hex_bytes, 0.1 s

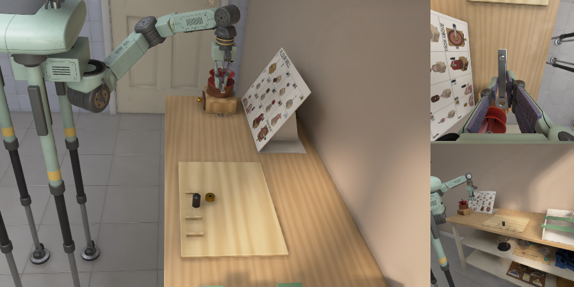R 74 640 1344, 0 100 -1, -99 0 -14, 15. Base. Camera 1710, 5 57 82, 100 -8 0

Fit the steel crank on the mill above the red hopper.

6E47B57CE800800800FF7800800800
